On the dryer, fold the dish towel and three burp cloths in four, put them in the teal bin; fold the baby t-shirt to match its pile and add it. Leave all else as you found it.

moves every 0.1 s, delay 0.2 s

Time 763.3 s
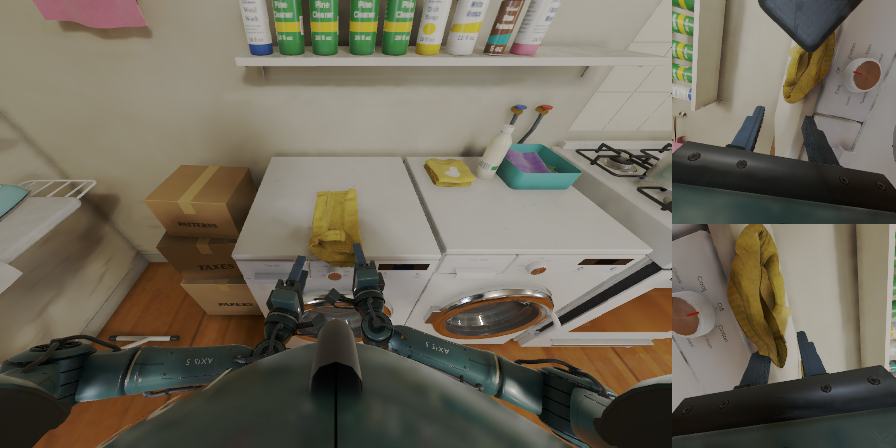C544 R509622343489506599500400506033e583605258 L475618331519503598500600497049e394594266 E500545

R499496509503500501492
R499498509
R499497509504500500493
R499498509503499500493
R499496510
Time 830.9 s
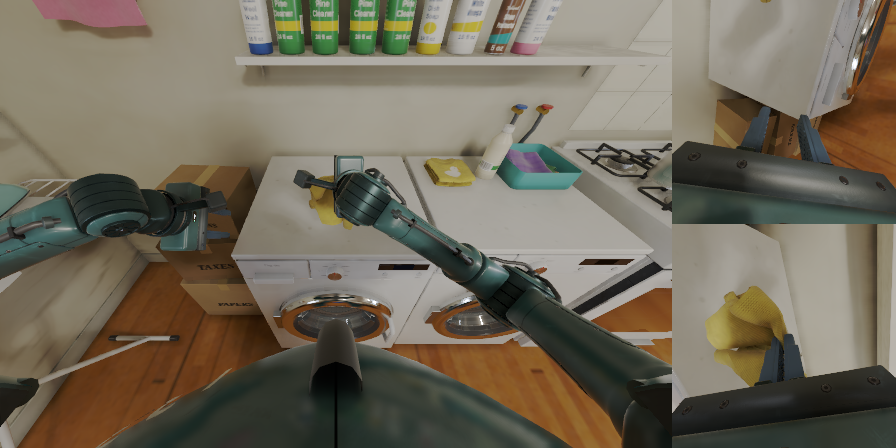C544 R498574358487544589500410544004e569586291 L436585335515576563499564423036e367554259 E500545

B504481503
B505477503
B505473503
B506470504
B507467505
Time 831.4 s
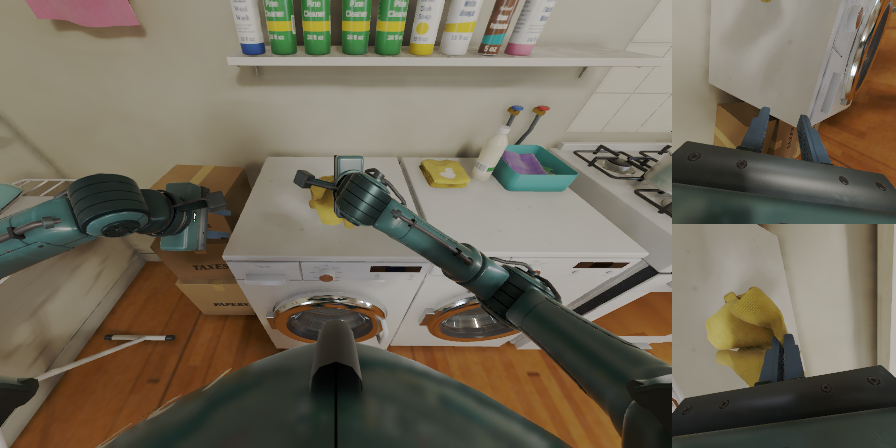C544 R498574358488544589500410544004e569586291 L436585335515576563499564423036e367554259 E500545

B507465505
B507463504
B507462504
B508462505
B508462505
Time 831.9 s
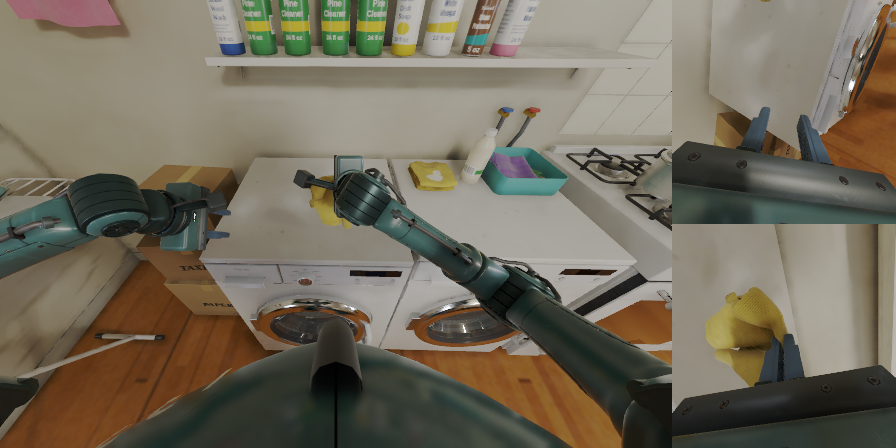C544 R498574358487544589500410544004e569586291 L436585335515576563499564423036e366554259 E500545

B508462505
B507463505
B507464505
B507467504
B506469504
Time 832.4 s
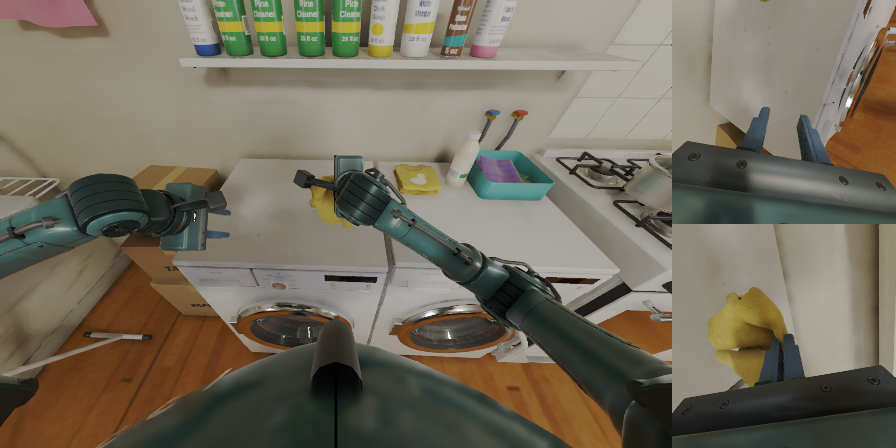C544 R498574358487544589500410544004e568586291 L436585335515576563498564423036e366554259 E500545

B505473504
B505476503
B504480502
B503484502
B502488502
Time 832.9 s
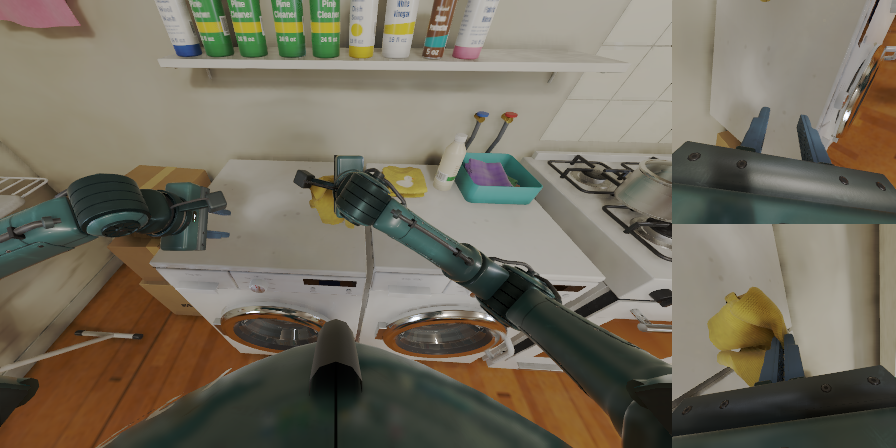C544 R498574358487543589500410544004e568586291 L436585335515576563498564423036e366554259 E500545

B501493501
B501497501
B501496502
B503491506
B504484510
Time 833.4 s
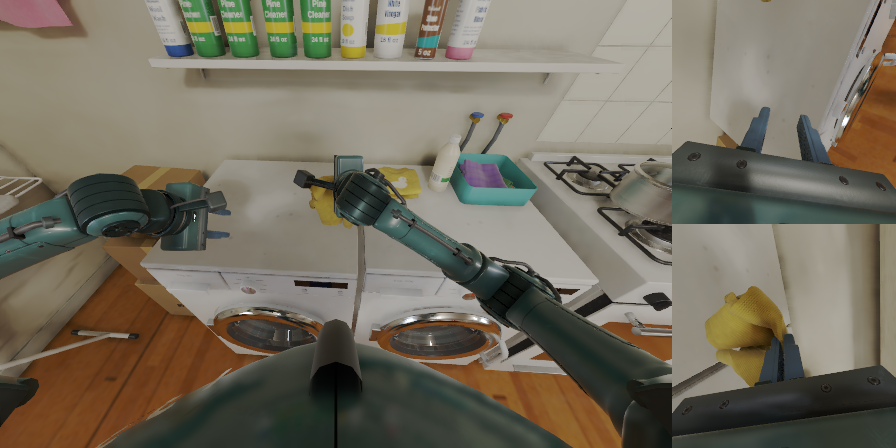C544 R498574358487544589500410544004e568586291 L436585335515576563498564423036e366554259 E500545

B506478514
B507473518
B509469521
B510467522
B510465523
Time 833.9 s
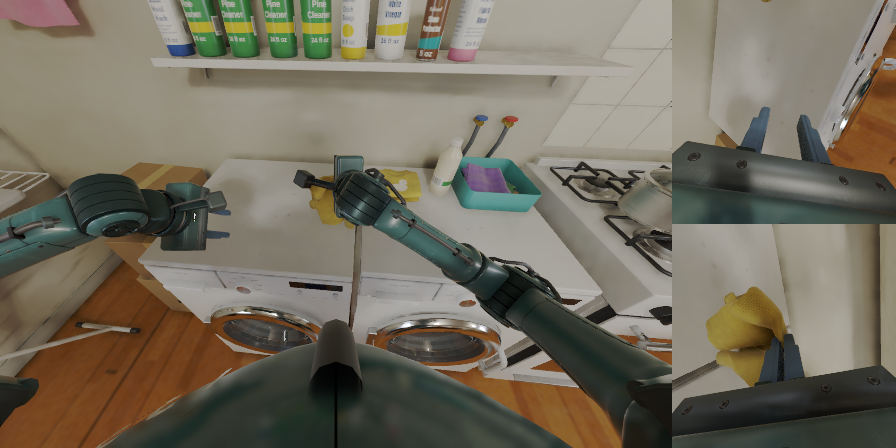C544 R498574358488544589500410544004e569586291 L436585335515576563499564423036e367554259 E500545

B510464524
B510464524
B510466523
B509469521
B508473518
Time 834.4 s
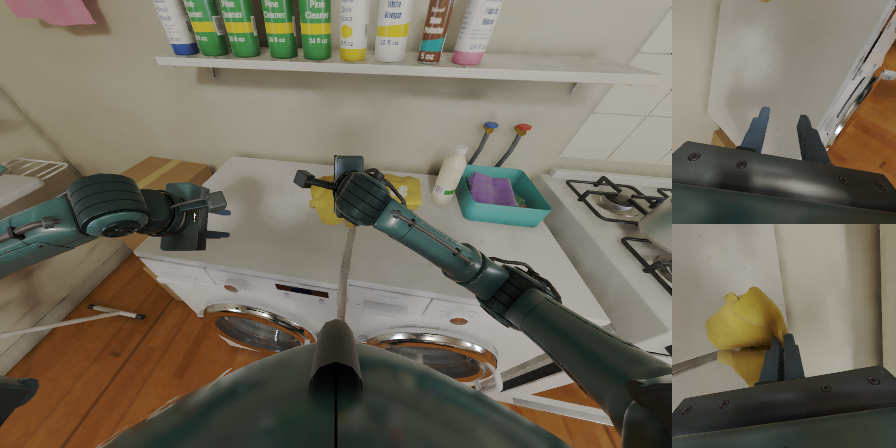C544 R498574358487544589500410544004e568586291 L436585335515576563499564423036e366554259 E500545

B506478515
B505483511
B503489507
hold
hold
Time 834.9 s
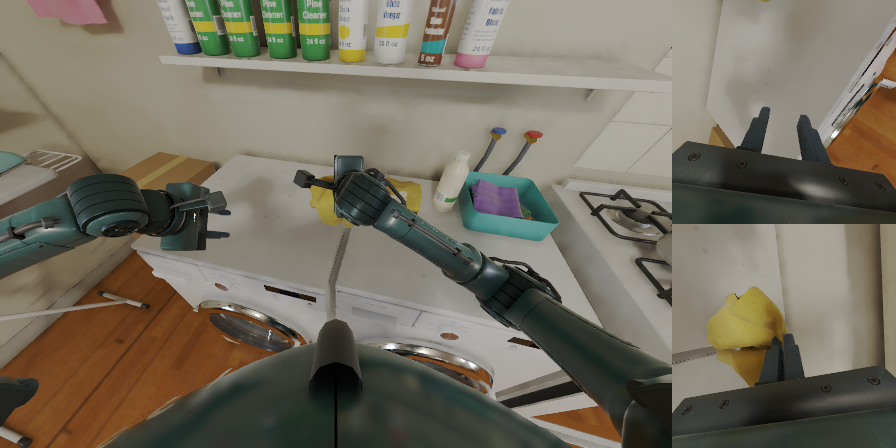C544 R498574358487544589500410544004e568586291 L436585335515576563498564423036e366554259 E500545

hold
hold
hold
hold
hold
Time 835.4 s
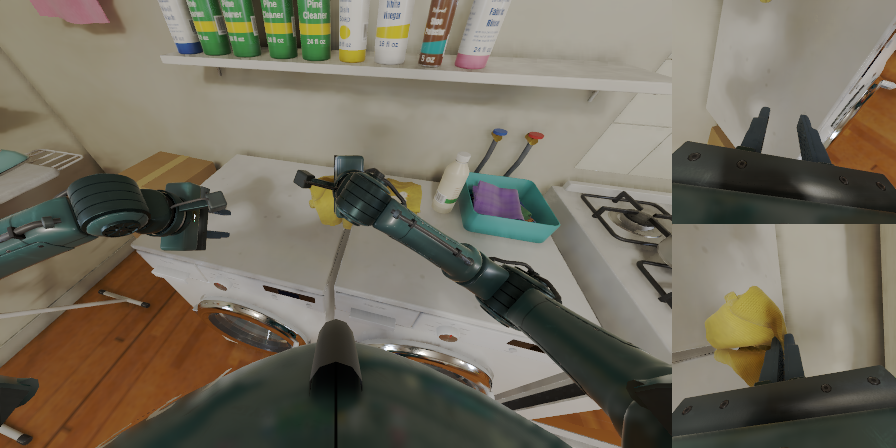C544 R498574358487544589500410544004e569586291 L436585335515576563499564423036e366554259 E500545

hold
hold
hold
hold
hold
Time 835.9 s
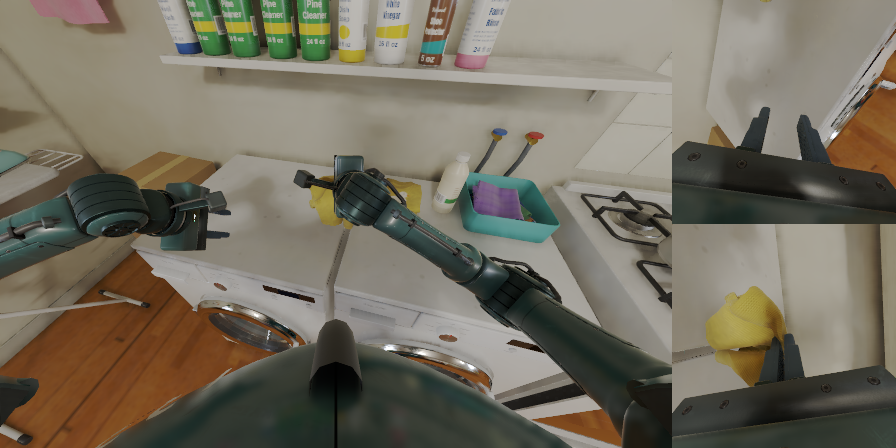C544 R498574358487544589500410544004e569586291 L436585335515576563499564423036e366554259 E500545

hold
hold
hold
hold
hold
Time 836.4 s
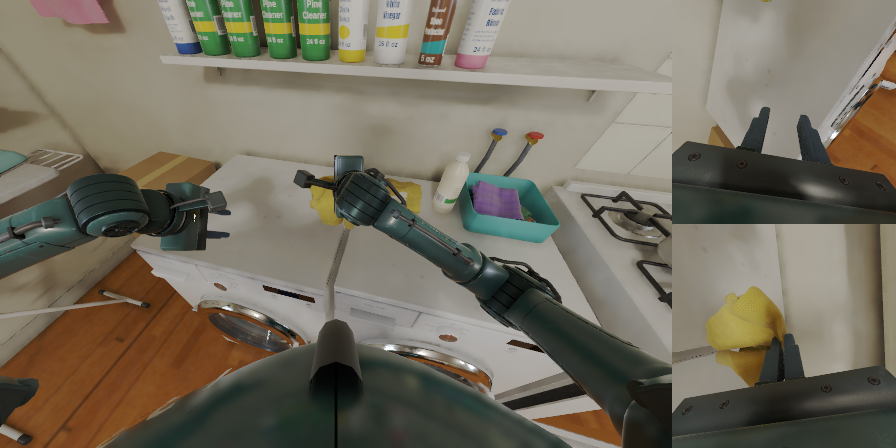C544 R498574358487544589500410544004e569586291 L436585335515576563499564423036e366554259 E500545

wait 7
R504499502
R508498505500501500500
R512498507500502500500
R514498509501502500500
R516497510501502500500
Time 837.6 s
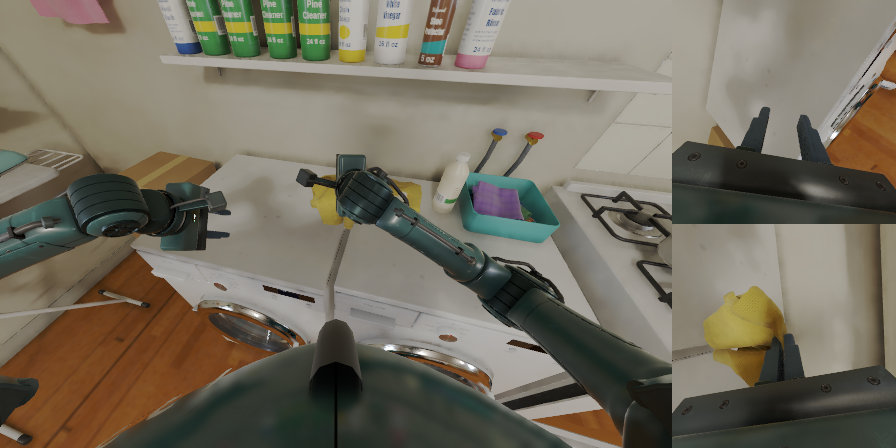C544 R500574359488544589501410544004e570586291 L436585335515576563499564423036e366554259 E500545

R518497510500503500500
R519497511500503500500
R520497512501503500500
R522496513501503500500
R524496514501503500500
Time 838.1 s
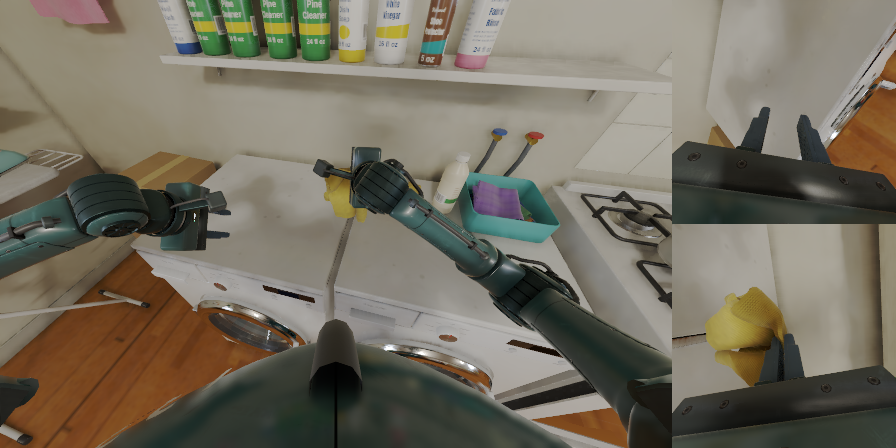C544 R508572364492543590503410543004e574584290 L436585335515576563499564423036e366554259 E500545

R524496515501504500500
R525496515501504500500
R526495515501504500500
R527496516501504500500
R525497519501504500500
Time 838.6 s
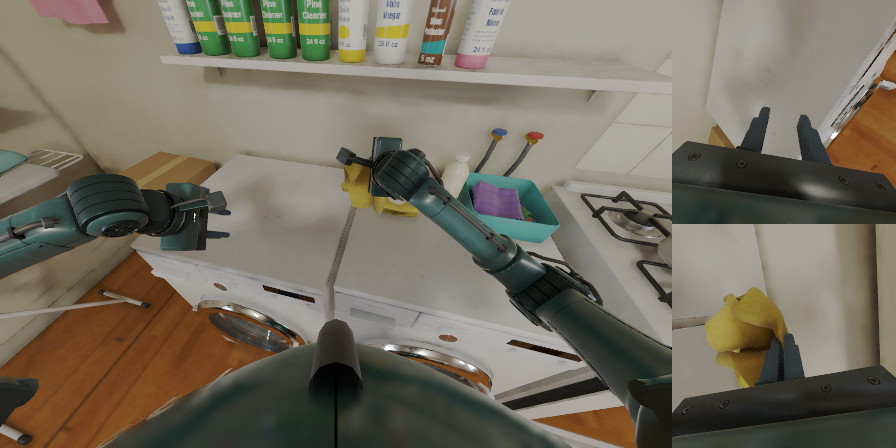C544 R521571372498541591505409541004e581582289 L436585335515576563499564423036e366554259 E500545

R523498522501503500500
R522498524501503500500
R522499524501503500500
R521499524501503500500
R521499525501503500500
